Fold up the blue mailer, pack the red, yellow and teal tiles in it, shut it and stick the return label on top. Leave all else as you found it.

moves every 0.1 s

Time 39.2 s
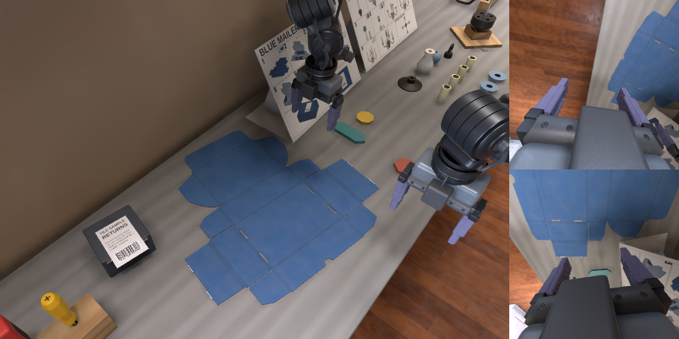C549 R536661428500600500424500565094e527565496 L572641340500600500424500565094e654616362

hold
hold
Le501499493
Le501498489
Le501498490
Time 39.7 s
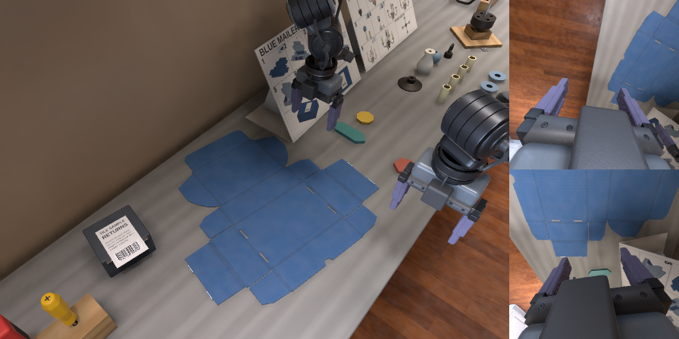C549 R536661428500600500424500565094e527565496 L572641340500600500424500565094e655615359

hold
hold
hold
B500500499
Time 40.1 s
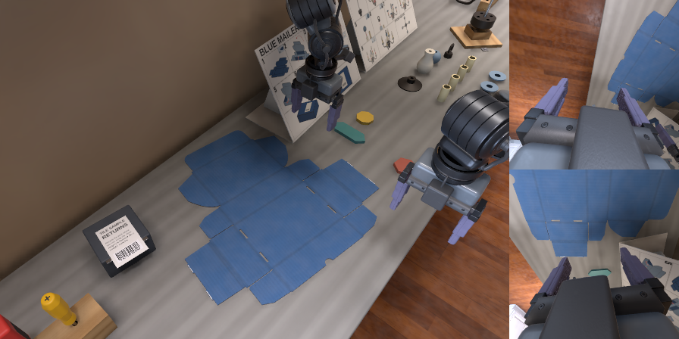C549 R536661428500600500424500565094e527565496 L572641340500600500424500565094e655615358

B502502494
B505504486
B509506477
B512508468
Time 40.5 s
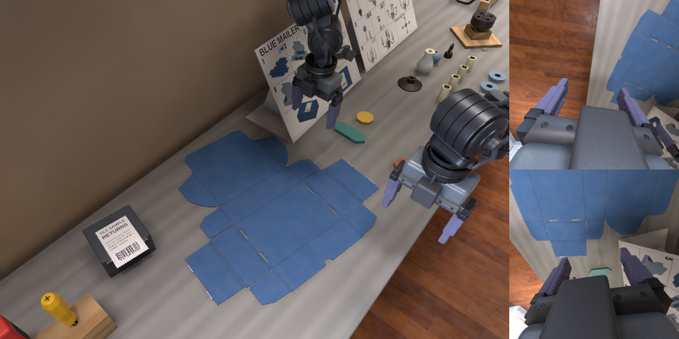C549 R536661431500600500428500569094e530565498 L567641341500600500428500569094e652615355

B514510459
B517512451
B520514445
B523515439
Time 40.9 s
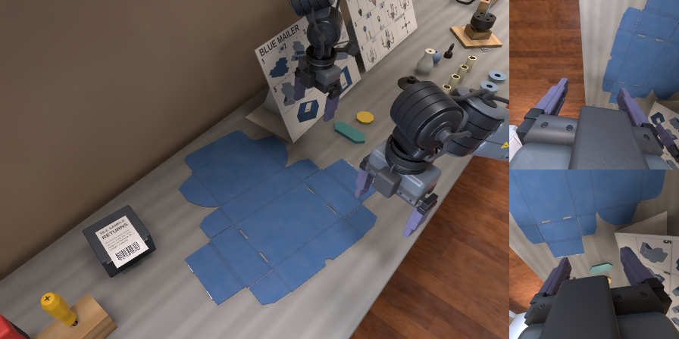C549 R537661439500600500439500579094e541565506 L554641345500600500439500579094e641615347

B525516433
B526517428
B527518424
B528518422
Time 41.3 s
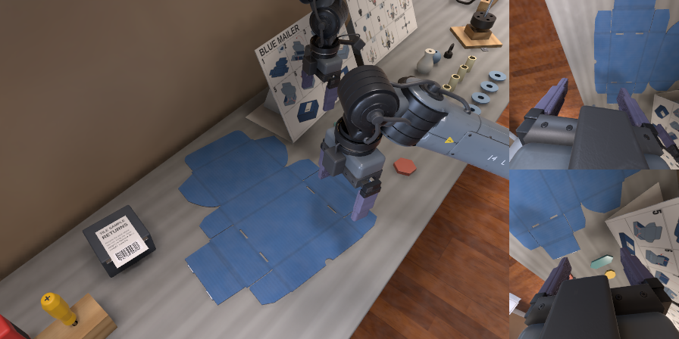C549 R541661451500600500459500591094e559565515 L537641355500600500459500591094e622615338

B529519420
B530519419
B530519419
B529519421
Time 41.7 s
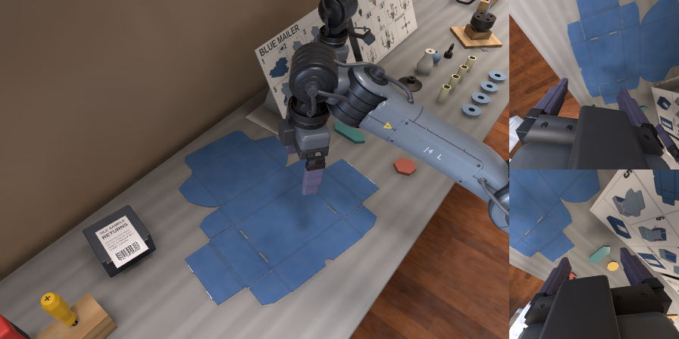C549 R548661462500600500482500598094e581565520 L520641370500600500482500598094e599615333

B528518423
B527517427
B525517431
B523516436
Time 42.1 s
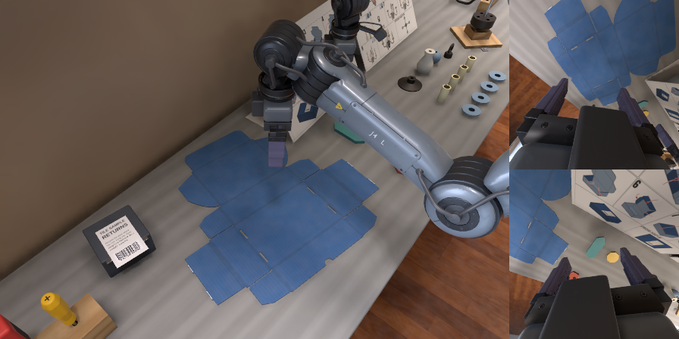C549 R556661470500600500504500600094e602565519 L509641387500600500504500600094e577615333

B521514442
B518512449
B516511456
B513509464
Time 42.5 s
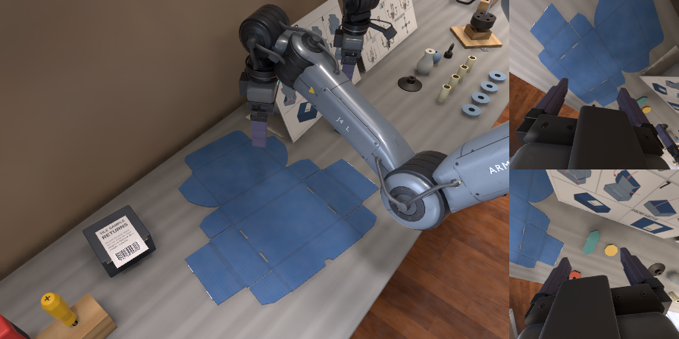C549 R562661474500600500518500598094e616565516 L504641398500600500518500598094e562615336

B510507472
B506505481
B503502490
hold
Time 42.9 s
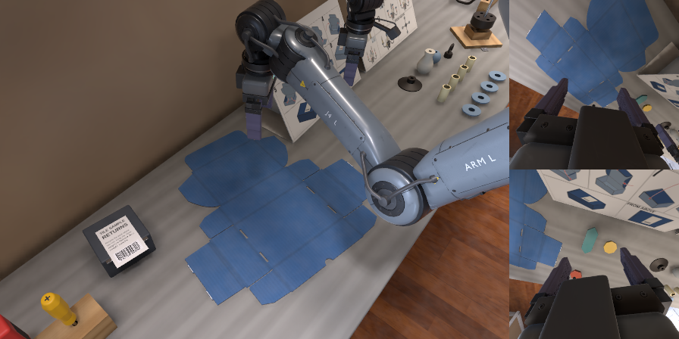C549 R565661475500600500524500597094e622565514 L503641403500600500524500597094e556615338

hold
hold
hold
R501509479500497500460 L501516483500505500460e515509490
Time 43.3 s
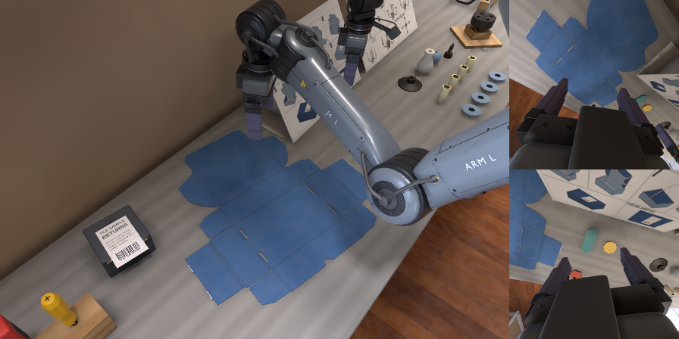C549 R565661475500600500524500597094e622565514 L503641403500600500525500597094e557615338

R501518458500494500460 L503531467500510500460e530517481
R502523447500492500460 L505539457500511500460e536518479
R501522450500492500500 L504537460500511500500e533514480
R501521452500492500460e475531481 L503537462500512500500e529510480
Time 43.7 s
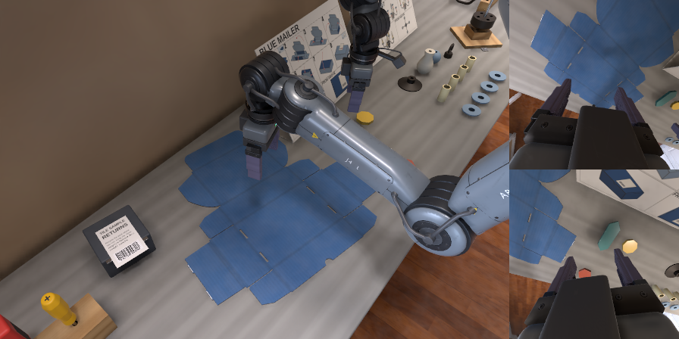C549 R566671453500600500512500599066e614581508 L504658386500600500541500591076e570622330

R501521451500493500460e469525481 L503536461500512500460e525508479
R501521451500493500460e468525478 L503537460500511500460e523507479
R501521452500492500460e473529473 L503537460500511501460e521505480
R502521451500492500471e478531469 L504536461500511501460
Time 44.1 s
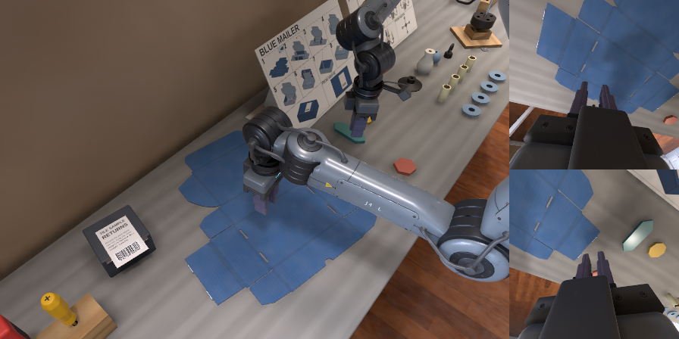C549 R566680432500600500500500600008e601593497 L506674368500600500557500582018e581625321

R502521450500493500500 L504537460499511500500
R502521451500493500500 L503537460499511500500
R501521452500492500500 L503536461500512500500
R502521451500492500500 L504536462500512500500
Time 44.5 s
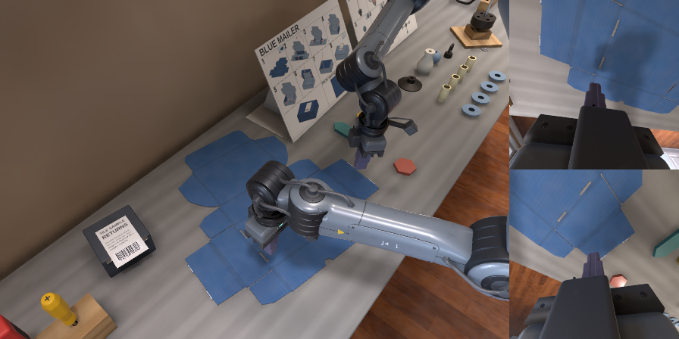C549 R567690410500600500489500599000e593605481 L508691351500600500570500571000e588626314

R502521451500493500500 L503538463500511500500
R501521452499493500500 L502542473500511500500
R501523455499492500500 L501543486500510501500
R501531469500492500500 L500528495500506501500
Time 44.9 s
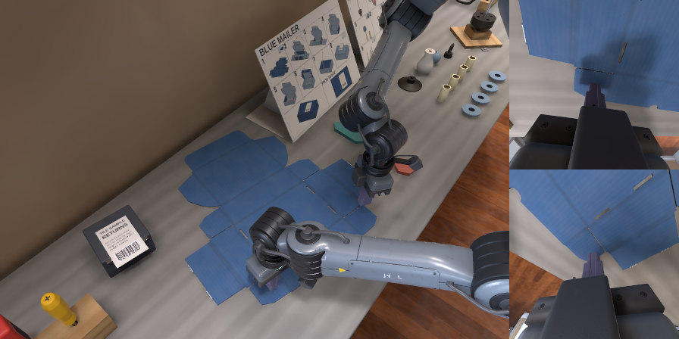C549 R568700390500600500477500597000e588613464 L508708341500600500580500559000e587625307

R500537483500493501500
R500528495 L500503502
R500515499 L500506502
R500508501 L499507500500500500500
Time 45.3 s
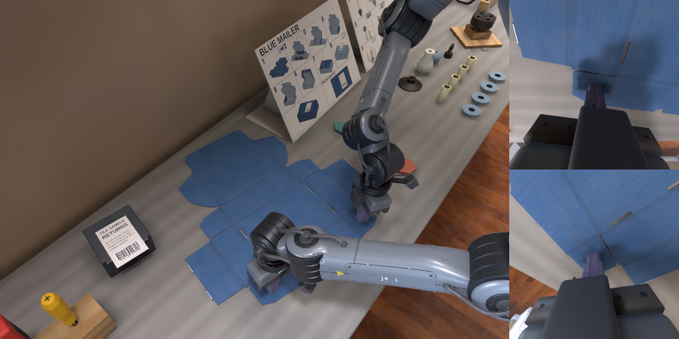C549 R568711387500600500473500596000e586615458 L508711341500600500581500559000e586625307

R500506500 L500506500
R500506501 L500506500
hold
hold
R502507506500496500500 L508507498500497500500
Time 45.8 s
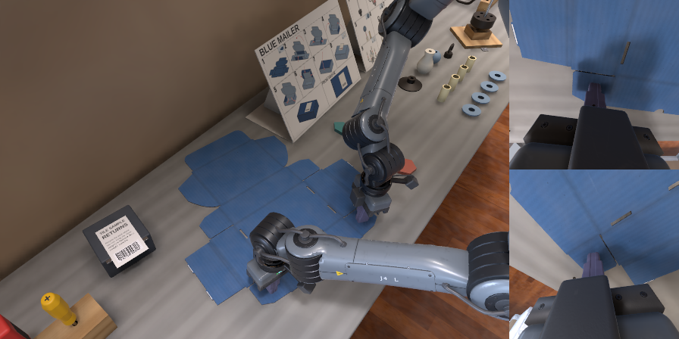C549 R568711387500600500472500596000e586615458 L508711341500600500581500559000e585625307

R504507512500493500500 L516507496500493500500
R508508521501489500500 L530507495500489499500
R511508529501486500500 L542508495500486499500
R512508534501484500500e494487523 L547508498500485499500
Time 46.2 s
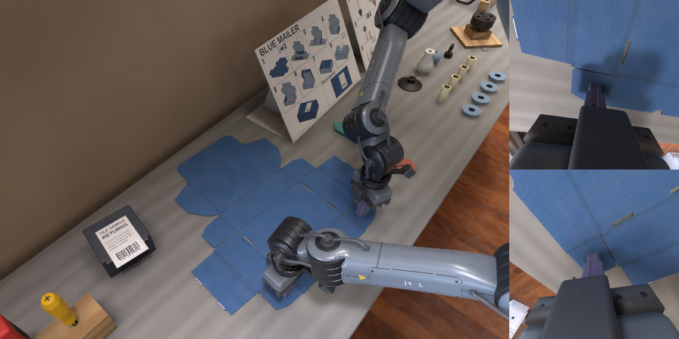C549 R569711393500600499456501590000e585612464 L518711339498600500569501572000e595625304

R511508535502484500500e493486522 L548508500500484498500
R509508533502485500500 L547508502500484498500
R508508533502485500500 L547508504500485498500
R507508534501484500500 L548508507500485498500
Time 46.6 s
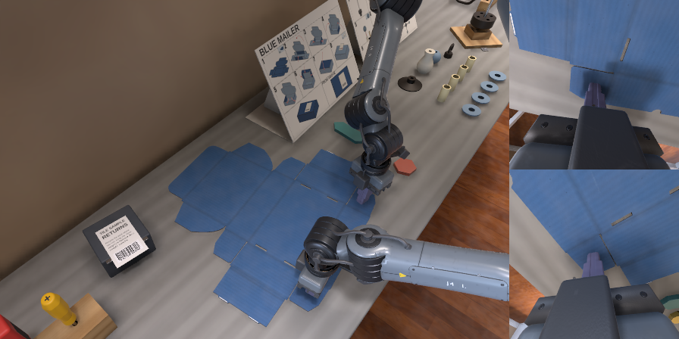C549 R571711403500600499436501577000e583607473 L534711339498600500551501586000e608622301

R505508534501484500500 L547508508500484498500
R503508534502485500500 L547508510500484498500
R501508532502485500500 L545508512500485498500
R501508527502488500500 L538508511501488498500
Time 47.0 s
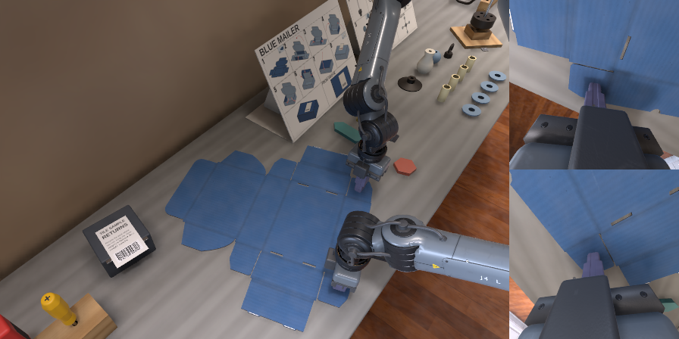C549 R571711413500600499420501561000e582601480 L549711342499600499530501595000e618619297

R501508522501491500500 L530508510501492499500
R501508517 L521508508500495499500
hold
L510508504
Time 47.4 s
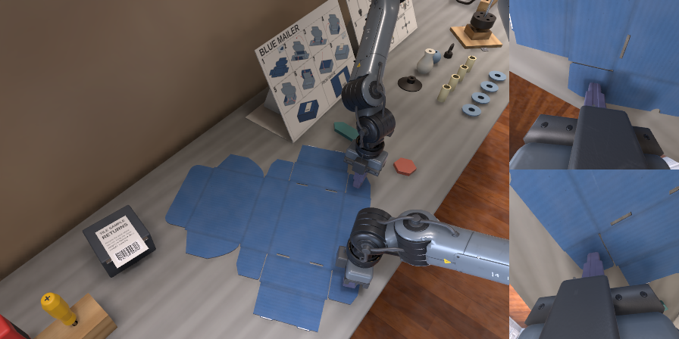C549 R571711416500600498417501556000e581599482 L553711343498600499524501597000e621618296

hold
R503504509502499500500 L508505504501500498540
R503490506502497500500e495494503 L507490506501501498540
R505474499501494500500e492490505 L501475508501501499540
R504472479499492500500 L484474516500500500540
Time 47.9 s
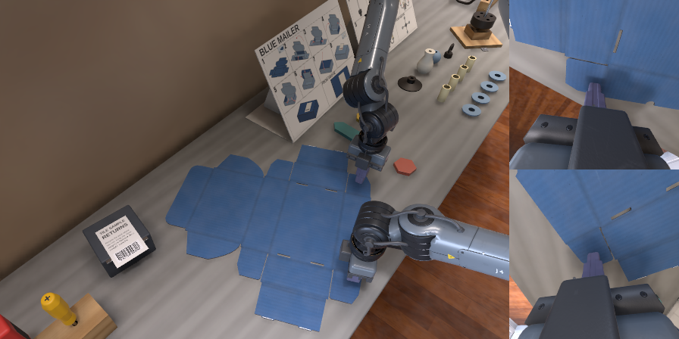C549 R572705417500600500414500552000e579597483 L555706346500600500525500597002e621617295

R506482464500492499500 L472485525500500500540
R509489457500492499500 L467493531500501500540
R511493455500492499500 L468496533500501500540
R510497458500492499500e487514462 L467497534500501500540
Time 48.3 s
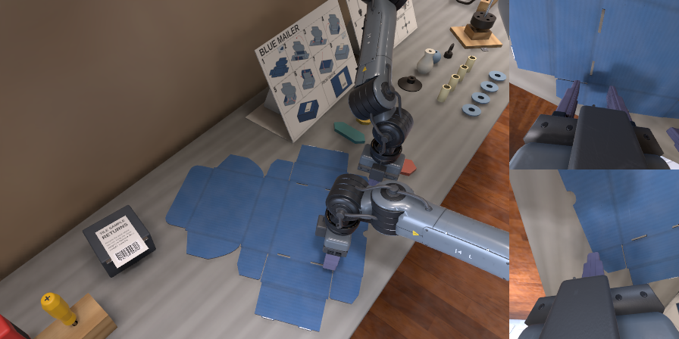C549 R576699399501600499409502541000e574602471 L541701358500600500526500597060e607623301

R508503463500492499500e489511465 L466497534500501500535
R505519477500492499500e495509474 L467498533
R503532490499492499500 L471503531
R501524498 L481517521500501500500
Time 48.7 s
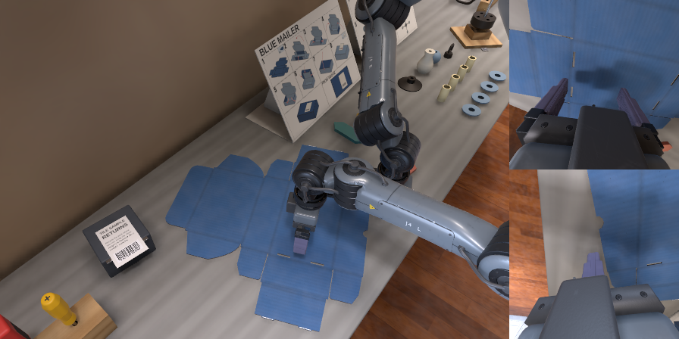C549 R578705388503600499405503531000e572606459 L529700371500600500527500596094e593626314

R499509500500498500500 L490529510
R500501499 L497527502
L501517499
L504511498
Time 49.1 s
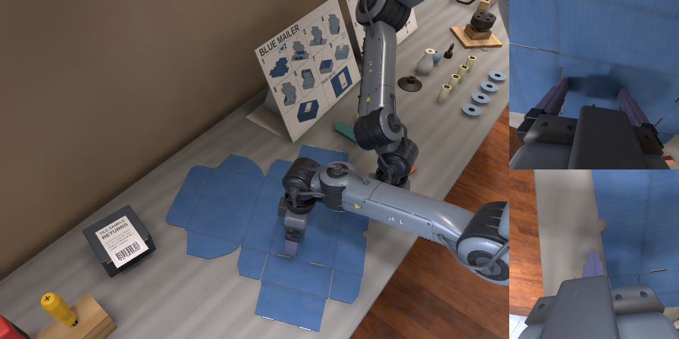C549 R578709388503600499404503527000e572607458 L525711375500600499527500596094e589625320

L506511496
L507512496
hold
hold
hold
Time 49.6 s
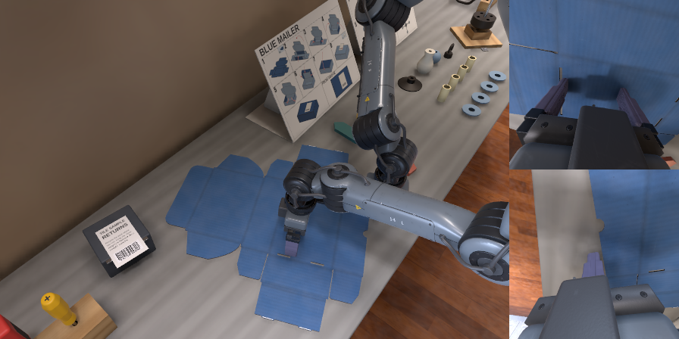C549 R577709388503600499404503527000e572607458 L525711375499600500527500596094e590625320

hold
R504500500
R505500500
hold
hold
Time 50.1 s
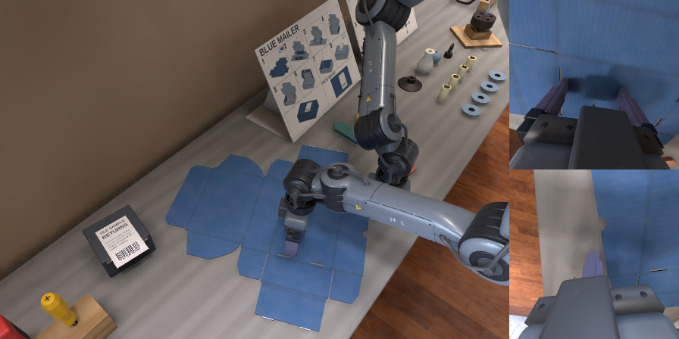C549 R578709388503600499404503527000e572607459 L525711375499600500527500596094e590625320

R503507500
R502512500
R499509501
R496503502
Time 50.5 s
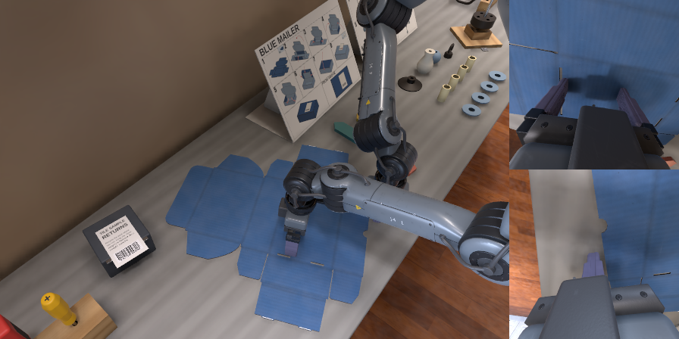C549 R578711388503600499404504527000e573607458 L525711375499600500527500596094e590625320

R493502503
R490502503
R492500503
R494497502
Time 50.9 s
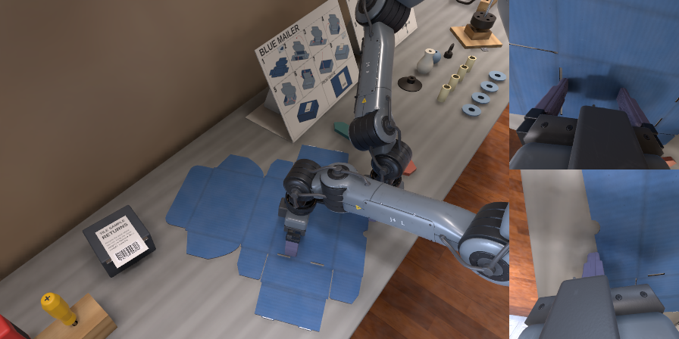C549 R576711389504600499404504527000e572607458 L525711375499600500527500596094e590625320

R498492501
R497488502
R495484502
R493482503e493492505
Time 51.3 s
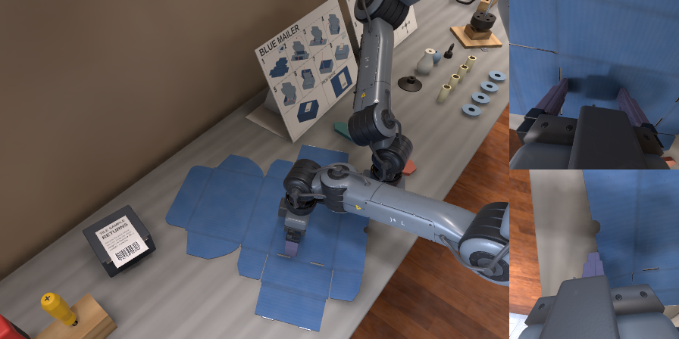C549 R575706389504600499404504527000e571606460 L525711375499600500527500596094e590625320

R490481504
R491484503500500502500
R510501498502500507500
R524519493504500514500
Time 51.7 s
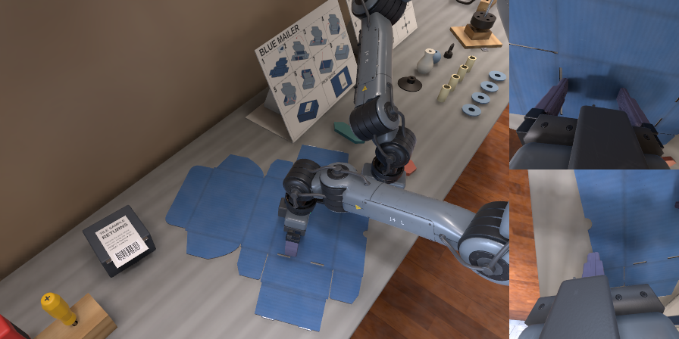C549 R573702390499600500404498528000e570604461 L525711375499600500527500596094e590625320

R522525493505500517500
R508521498505500517500
R497512502503500511500
R492503504501500505500
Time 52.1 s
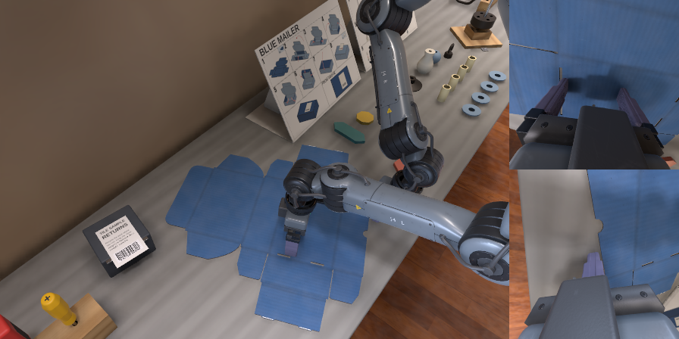C549 R576711389476597507407475527000e572608454 L525711375499600500527500596094e590625320

R491493504e495496502
R495486502
R494482502500500500500
R491480504
